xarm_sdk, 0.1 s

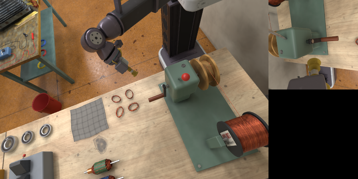R 545 -556 314, 44 46 -77, 12 -88 -46, 40. Camera 841 -546 793, -44 -6 -89, 29 93 -21
arm.set_servo_cartesian([544.8, -555.7, 314.0, -149.4, -26.2, -7.0])
arm.set_gripper_position(850)

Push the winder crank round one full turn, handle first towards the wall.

arm.set_servo_cartesian([532.6, -556.1, 294.9, -142.2, -22.4, -16.5])
